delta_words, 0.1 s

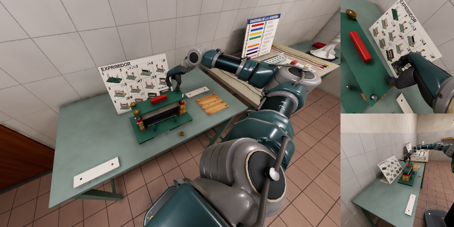R 20 417 532, 0 100 -1, -84 0 54, 32, tips 36 23 123, 24 70 125, 6 70 125, -10 40 66, -22 39 59. Base. Head -43 52. Camera 609, 0 78 62, 100 0 0

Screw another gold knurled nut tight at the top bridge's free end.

R right 21 down 1 near 2 tipaway 1 close 14t478514498i500500500m500499500l500500500 B500500500
